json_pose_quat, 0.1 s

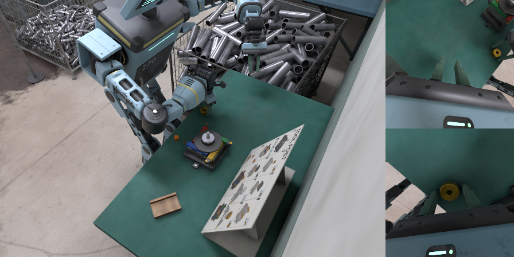R 398 1 23, 0 0 -100, 92 -38 0, 59. L 504 256 148, 40 -51 -76, -78 -62 0, 25. Base. Camera 922 -791 1003, -39 51 -76, 81 59 -1
{"right": {"position": [0.398, 0.001, 0.023], "rotation": [0.002, -0.832, -0.555, 0.000], "gripper": 0.059}, "left": {"position": [0.504, 0.256, 0.148], "rotation": [0.153, 0.845, -0.408, 0.311], "gripper": 0.025}, "base": [0.000, 0.000, 0.000]}

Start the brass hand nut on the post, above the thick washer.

{"right": {"position": [0.397, 0.002, 0.017], "rotation": [0.003, -0.832, -0.555, -0.001]}}
